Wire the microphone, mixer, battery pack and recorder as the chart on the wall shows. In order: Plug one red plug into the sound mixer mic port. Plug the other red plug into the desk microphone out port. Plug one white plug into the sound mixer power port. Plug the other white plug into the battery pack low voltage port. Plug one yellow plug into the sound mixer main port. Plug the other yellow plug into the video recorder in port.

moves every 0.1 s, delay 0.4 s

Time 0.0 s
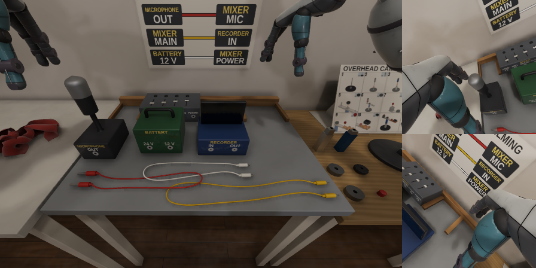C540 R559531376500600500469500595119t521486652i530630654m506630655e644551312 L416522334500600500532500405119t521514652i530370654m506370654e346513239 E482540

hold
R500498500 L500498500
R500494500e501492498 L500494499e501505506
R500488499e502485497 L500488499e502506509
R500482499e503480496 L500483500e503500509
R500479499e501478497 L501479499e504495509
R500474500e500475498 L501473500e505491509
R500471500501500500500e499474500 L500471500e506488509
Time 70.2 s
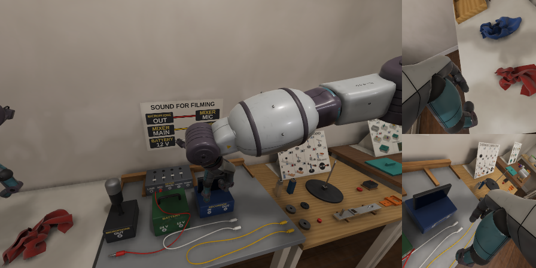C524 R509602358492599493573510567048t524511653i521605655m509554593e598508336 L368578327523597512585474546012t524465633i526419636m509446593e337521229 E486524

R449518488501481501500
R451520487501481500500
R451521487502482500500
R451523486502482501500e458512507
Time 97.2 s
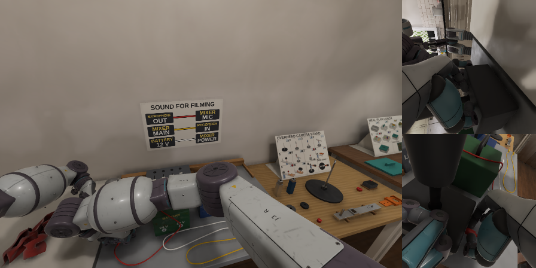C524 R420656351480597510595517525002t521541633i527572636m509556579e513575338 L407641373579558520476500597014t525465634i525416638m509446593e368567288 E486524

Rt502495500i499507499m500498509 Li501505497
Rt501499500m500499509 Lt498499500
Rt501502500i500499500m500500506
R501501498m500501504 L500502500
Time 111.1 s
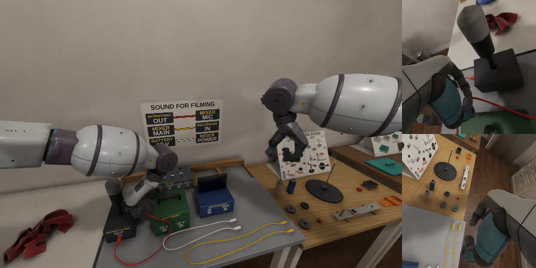C524 R573579377474597501597526498012t524535634i526581635m509554593e647525305 L440632363510599508578487561000t525453634i529436636m509444578e388526305 E486524

hold
hold
hold
hold
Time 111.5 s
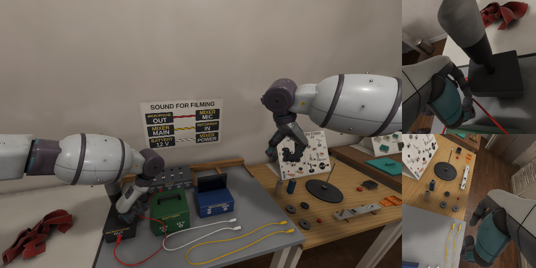C524 R573579377474597501597526498012t524535634i526581635m509554593e646525304 L435639364513598511572483567000t525453634i529437636m509444578e383531302 E486524

Lt500495497i499501497m500501503
Lt500503498i498491499m500502509
Lt499509499i497484499m500501509
Lt500509499i498484501m500500507
Lt500508500i499491501m500500507
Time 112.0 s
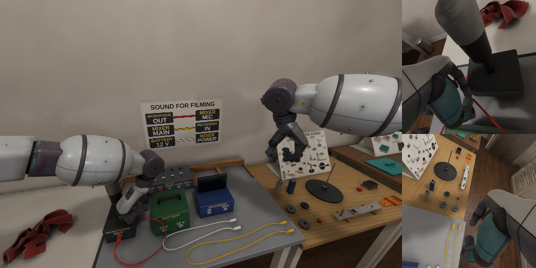C524 R573579377474597501597526498012t524535634i526581635m509554593e646525304 L435639364513598511572483567000t525454634i529437636m509444578e383531302 E486524

Lt500504500
Lt500501500
Lt500499500
hold
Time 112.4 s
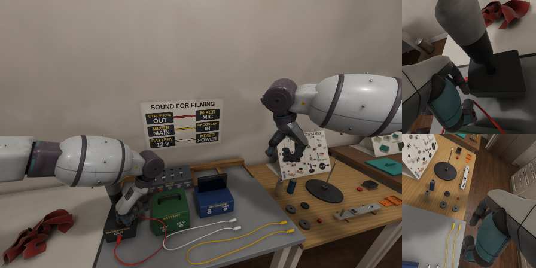C524 R573578377474597501597526498012t524535634i526581635m509554593e647525305 L434639364513598511572483567008t524462633i526421635m509446588e383531302 E486524

hold
hold
hold
L500500500501501500500
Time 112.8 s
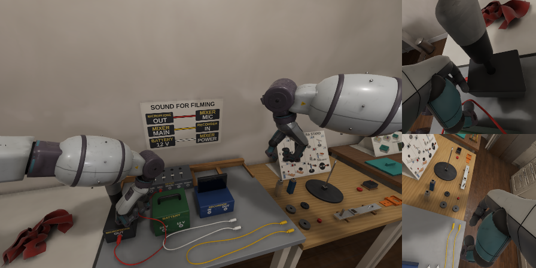C524 R573578377474597501597526498012t524535634i526581635m509554593e647525305 L434639364513598511572483567010t524464633i526420635m509446593e383531302 E486524

L501500495500504500500
L501500489500508501500
L502501483500512501500
L504501479499515501500
L505503476499518501500e497491496
L506507475499519502500t498497499e498493497
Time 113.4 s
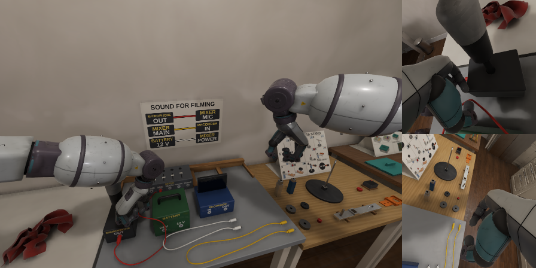C524 R573579377474597501597526498012t524535634i526581635m509554593e647525304 L435639362513598511575483564010t524464633i526420635m509446593e382530301 E486524

L509510475499519503500e502497501
L513513477498518503500t499498499e506501505
L516513482498516504500
L520510488499513504500
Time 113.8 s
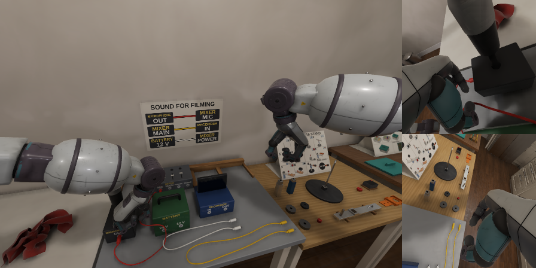C524 R573579377474597501597526498012t524535634i526581635m509554593e646525304 L437640354514599507588484545011t525465634i526420635m509446593e380527300 E486524

L523508494499510504500t500501500
L522505499499507504500
L514502502500504503500
L506501501
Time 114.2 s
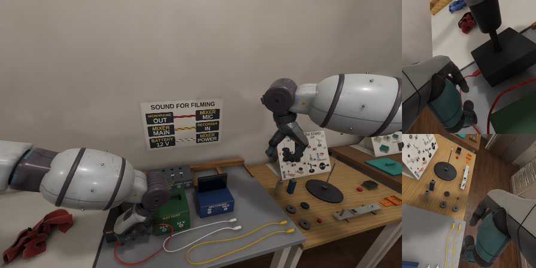C524 R573578377474597501597526498012t524535634i526581635m509554593e647525304 L442645345510599502597490522009t524463633i526420635m509446593e385527303 E486524

hold
hold
hold
L500500500
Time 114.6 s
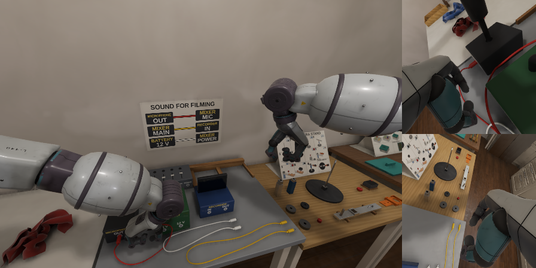C524 R573578377474597501597526498012t524535634i526581635m509554593e646525304 L449647344505600501599495513010t524464633i526420635m509446593e391528307 E486524

L502494499
L504485496
L512477496500503501500
L523476498500508501500e518482506
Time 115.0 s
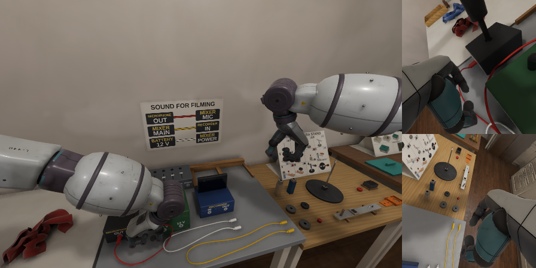C524 R573578377474597501597526498012t524535634i526581635m509554593e647525305 L450647344505600501599495513010t524464633i526420635m509446593e392528307 E486524

L534481502499513502500
L540490507500516503500
L542498510500518503500e532505516
L542502511500519503500e526516515
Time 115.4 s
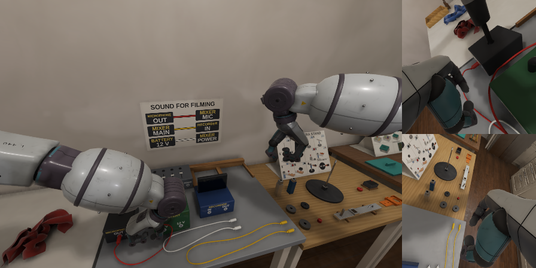C524 R573578377474597501597526498012t524535634i526581635m509554593e647525305 L453640343505600501599495510010t524464633i526420635m509446593e395523308 E486524

L541503512501519502500e529515514
L542504511501520502500
L544503513502520502500
L546506512502519503500
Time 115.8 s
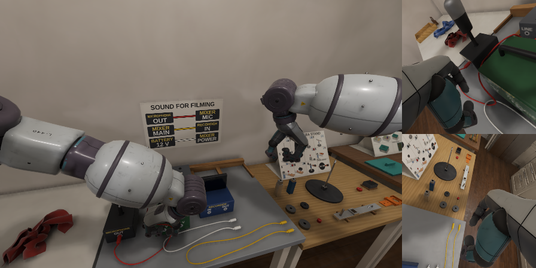C524 R573579377474597501597526498012t524535634i526581635m509554593e646525305 L469636346501600500599499486010t524464633i526420635m509446593e407524314 E486524

L547507513502519503500
L547508514502519502500
L546508514503520501500e525521507
L544506513503520501500e511539506
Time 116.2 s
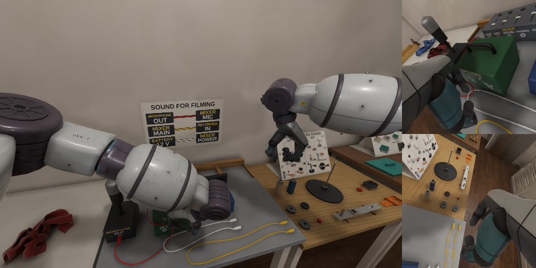C524 R573579377474597501597526498012t524535634i526581635m509554593e647525305 L487638351497600501591503458010t524464633i526420635m509446593e423526320 E486524

L542505512502519501500e506546505
L542505512502519501500e506542503
L541505513503520500500e507537501
L539506513503519500500e506536499
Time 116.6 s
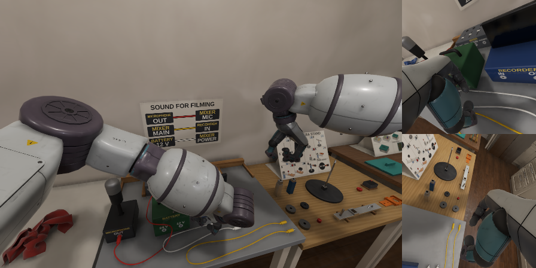C524 R573579377474597501597526498012t524535634i526581635m509554593e646525305 L506641358493600505575508435010t524464633i526420635m509446593e434535323 E486524

L534512510503516500500e504541498
L526518508502513499500e501546496
L516523505502509499500e497547494
L506522504e495542492
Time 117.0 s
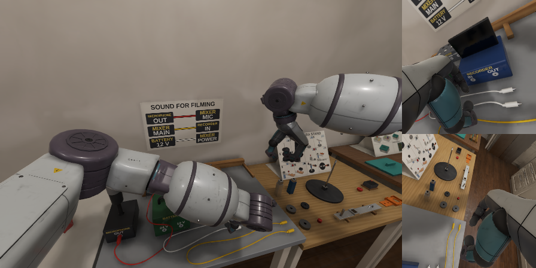C524 R573578377474597501597526498012t524535634i526581635m509554593e646525304 L524643363493599508554511417010t524464633i526420635m509446593e439551324 E486524

L501516501e495531493
L499509500
hold
hold
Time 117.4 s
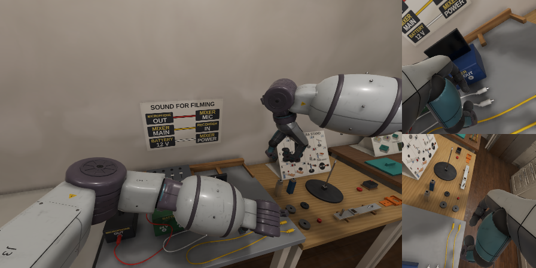C524 R573578377474597501597526498012t524535634i526581635m509554593e647525304 L534650366494599511540513409010t524464633i526420635m509446593e439568322 E486524

hold
hold
hold
L499500500
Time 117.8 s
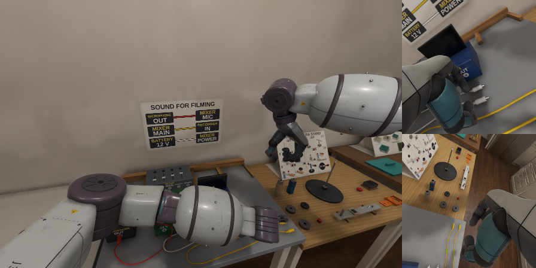C524 R573579377474597501597526498012t524535634i526581635m509554593e646525305 L534653366495599512540513409010t524464633i526420635m509446593e438572321 E486524

hold
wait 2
L502504501e501508498
L505507502e503515497
L506509502e504518496
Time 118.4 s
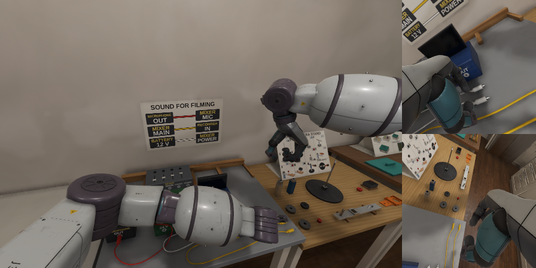C524 R573579377474597501597526498012t524535634i526581635m509554593e647525305 L534653366495599512540513409010t524464633i526420635m509446593e438572321 E486524

L505509502500499500500e504517495
L503509502e502517495
L502510500e500517494
L501509499e499517494
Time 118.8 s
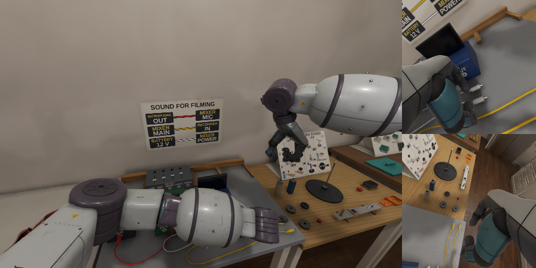C524 R573578377474597501597526498012t524535634i526581635m509554593e647525305 L535656367495599512540513409010t524464633i526420635m509446593e439577320 E486524

L500506500e498515494
L500507500e498515494
L500505500e498514495
L500503500e498513495
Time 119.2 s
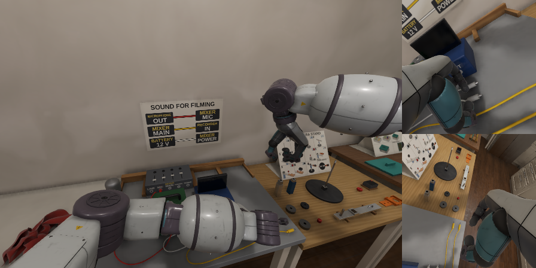C524 R573579377474597501597526498012t524535634i526581635m509554593e647525305 L536659368494599512541513410010t524464633i526420635m509446593e440584318 E486524

L500503500e498512495
Le499507497
hold
hold
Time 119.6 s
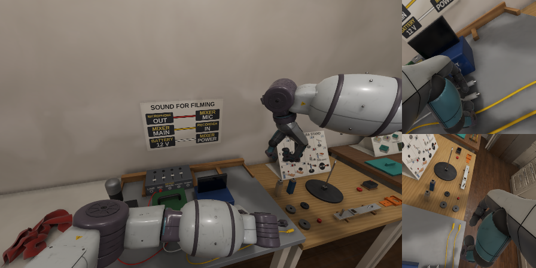C524 R573579377474597501597526498012t524535634i526581635m509554593e647525305 L536662367495599511541513410010t524464633i526420635m509446593e439590315 E486524

hold
hold
L500501500
L500503500
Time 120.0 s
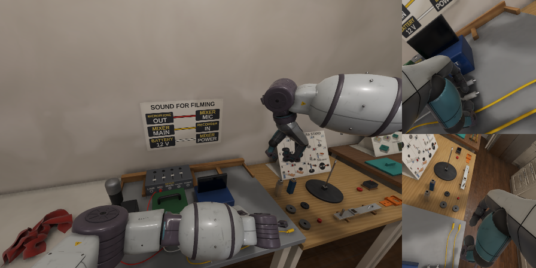C524 R573578377474597501597526498012t524535634i526581635m509554593e647525305 L536662367495599512541513410010t524464633i526420635m509446593e439592314 E486524

hold
hold
Lt501500501
hold
hold
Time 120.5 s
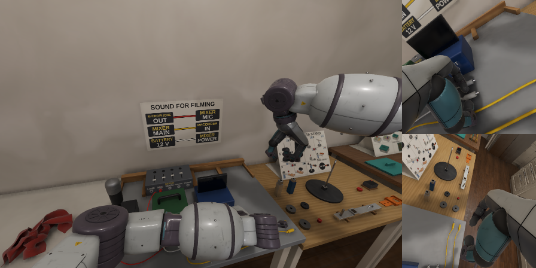C524 R573578377474597501597526498012t524535634i526581635m509554593e647525305 L536662367495599512541513410010t524464633i526420635m509446593e439592314 E486524

L500499500
L500498500
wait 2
Lt500499500i500502500
Lt500495500i501505500
hold
